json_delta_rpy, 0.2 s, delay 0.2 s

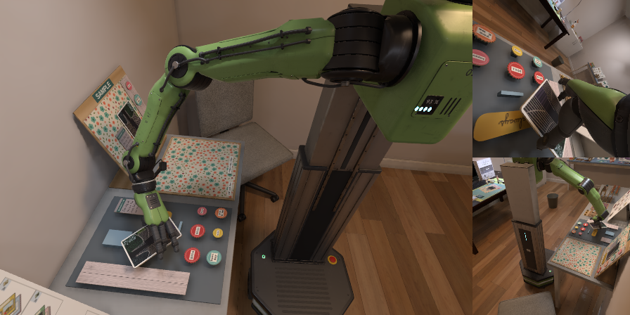R 162 -593 70, 25 -26 -93, 70 71 -1, 96, tips 15 1 124, 27 143 97, 4 112 127, -15 134 108. Base. Camera 540 -365 761, -72 1 -69, -3 100 4

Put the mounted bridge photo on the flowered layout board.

{"arm": {"position": {"x": -0.2, "y": 6.3, "z": 1.4}, "rotation": {"roll": -0.2, "pitch": -0.6, "yaw": 1.9}}}
